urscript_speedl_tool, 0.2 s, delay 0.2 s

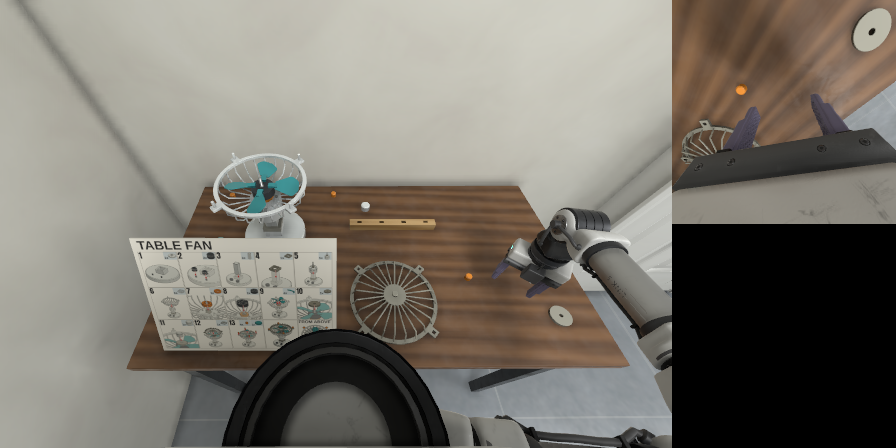R 440 605 295, -1 100 -1, 79 0 -61, 72. Base. Head 0 52. Camera 704, 0 78 62, 100 0 0

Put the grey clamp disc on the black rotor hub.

speedl(in_tool([0.062, 0.223, 0.076, -0.02, 0.00, -0.19]), a=5)
rq_move(88)
set_base([0.000, 0.000, 0.00])
set_head([0.00, 0.00])
